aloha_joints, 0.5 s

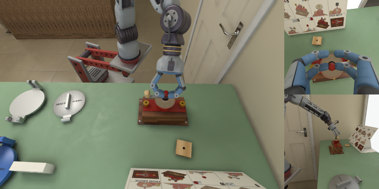R joints 35 12 107 -36 38 151, 745 -414 181, 17 -56 -81, -95 -30 1, 10, tips 18 -13 130, 18 13 131, -18 15 131, -18 -15 131. Torso joints 300. Camera 808 -699 593, -29 50 -81, 89 45 -4
[0.615, 0.204, 1.859, -0.623, 0.658, 2.637, 0.08, 0.018, -0.013, 0.130, 0.018, 0.013, 0.131, -0.018, 0.015, 0.131, -0.018, -0.015, 0.131, 0.300]

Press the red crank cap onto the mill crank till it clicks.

[0.615, 0.214, 1.874, -0.641, 0.639, 2.660, 0.08, 0.018, -0.013, 0.130, 0.018, 0.013, 0.131, -0.018, -0.003, 0.121, -0.018, 0.004, 0.120, 0.300]
